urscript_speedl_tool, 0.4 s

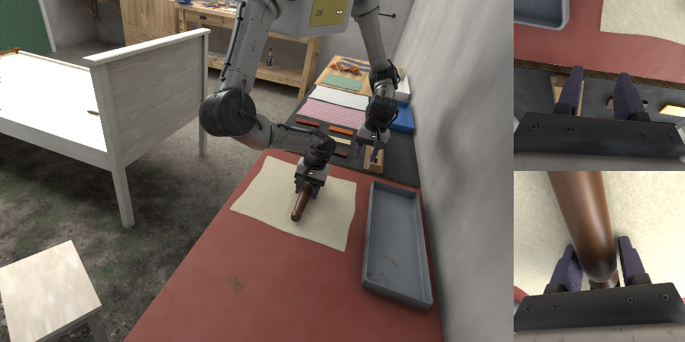R 229 585 751, -1 100 0, -93 0 37, 46. L 431 498 867, 0 100 0, -93 0 36, 40. Base. Camera 602, 6 57 82, 99 -11 0

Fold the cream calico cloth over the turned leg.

speedl(in_tool([0.001, 0.000, -0.011, 0.00, 0.00, 0.00]), a=5) # right
rq_move(103) # right
speedl(in_tool([0.005, 0.000, 0.001, 0.00, 0.00, 0.00]), a=5) # left
rq_move(147) # left
set_base([0.000, 0.000, 0.000])
